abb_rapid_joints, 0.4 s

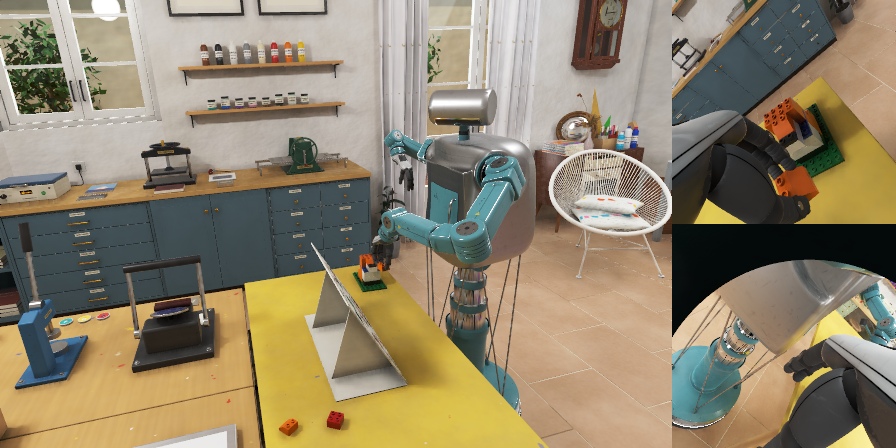R joints -54 41 89 136 129 -115 -74, 102 -398 290, 1 0 -100, 0 100 0, 96, tips 15 -12 123, 21 106 124, 4 106 125. L joints 67 41 -80 117 70 -55 -7, 383 55 136, 0 1 -100, -18 98 1, 27, tips 15 -26 124, 22 -68 125, 4 -68 125. Torso joints 337. Base. Camera 853 1319 756, -22 -92 -33, -97 25 -5
T_ROB_R: MoveAbsJ [-53.8,40.6,89.0,136.2,129.0,-115.1,-74.0], vmax, fine, tool0;
T_ROB_R: g_MoveTo 96.0;
T_ROB_R: Set_thumb [15.1,-12.0,123.1];
T_ROB_R: Set_index [21.2,105.7,124.2];
T_ROB_R: Set_middle [4.1,106.2,125.3];
T_ROB_L: MoveAbsJ [66.9,41.1,-80.5,116.7,70.4,-54.6,-7.3], vmax, fine, tool0;
T_ROB_L: g_MoveTo 26.5;
T_ROB_L: Set_thumb [15.3,-26.4,124.3];
T_ROB_L: Set_index [21.5,-67.7,125.4];
T_ROB_L: Set_middle [4.1,-68.2,125.2];
Set_torso [336.7];
Set_base [0.0,0.0,0.0];

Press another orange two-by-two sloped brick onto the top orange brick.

T_ROB_R: MoveAbsJ [-53.8,40.6,89.2,136.2,129.2,-115.1,-74.0], vmax, fine, tool0;
T_ROB_R: Set_thumb [15.0,-11.9,123.1];
T_ROB_R: Set_index [21.2,105.6,124.3];
T_ROB_L: MoveAbsJ [71.4,17.6,-81.2,96.8,76.9,-58.0,-16.8], vmax, fine, tool0;
T_ROB_L: g_MoveTo 12.0;
T_ROB_L: Set_thumb [16.4,-42.1,120.5];
T_ROB_L: Set_index [20.6,-56.7,122.4];
T_ROB_L: Set_middle [4.2,-62.4,123.5];
Set_base [0.0,-0.1,0.0];
